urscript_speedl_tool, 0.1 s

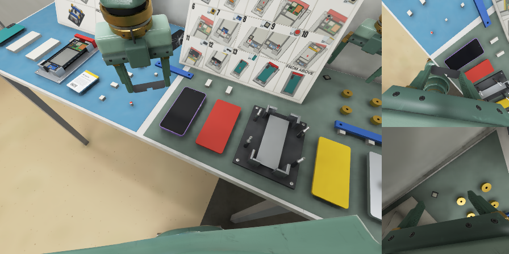R 484 377 428, 0 100 -1, 69 -1 -73, 104. L -89 276 271, 0 100 0, 97 0 23, 67. Base. Camera 1259, 0 86 51, 100 0 0

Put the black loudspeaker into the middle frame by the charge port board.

speedl(in_tool([0.000, 0.000, 0.000, 0.00, 0.00, 0.00]), a=5) # right
rq_move(13) # right
speedl(in_tool([0.000, 0.000, 0.000, 0.00, 0.00, 0.00]), a=5) # left
rq_move(108) # left
set_base([0.000, 0.000, 0.00])
